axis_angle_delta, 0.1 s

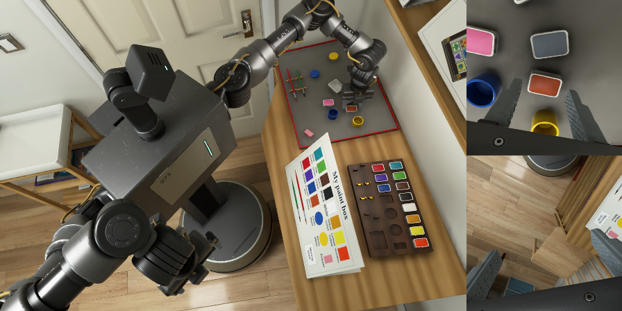R 353 -154 491, 0 0 -100, 0 100 0, 110. L 282 665 51, 0 0 -100, 76 65 0, 54. Base. Camera 533 -78 1178, -39 21 -90, 73 67 -16

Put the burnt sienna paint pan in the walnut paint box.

right position: 0.1 0.0 0.0
left position: 0.0 0.0 -1.8
base: 0.0 0.0 0.0
